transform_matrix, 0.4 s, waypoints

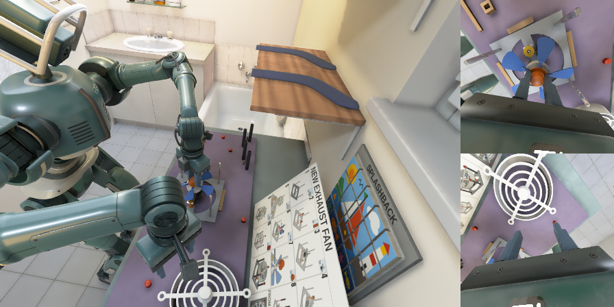R 510 -344 182, -1 0 -100, -58 -82 0, 63. L 469 -54 109, 0 0 -100, 82 -58 0, 26. Base. Camera 622 -532 675, -6 75 -66, 99 15 7
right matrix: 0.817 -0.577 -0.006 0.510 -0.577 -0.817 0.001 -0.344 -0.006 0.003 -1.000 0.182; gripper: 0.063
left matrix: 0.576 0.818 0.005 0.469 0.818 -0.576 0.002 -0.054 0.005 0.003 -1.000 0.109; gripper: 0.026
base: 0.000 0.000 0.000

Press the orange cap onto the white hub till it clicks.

right matrix: 0.817 -0.577 -0.007 0.510 -0.577 -0.817 0.001 -0.344 -0.006 0.003 -1.000 0.182
left gripper: 0.037
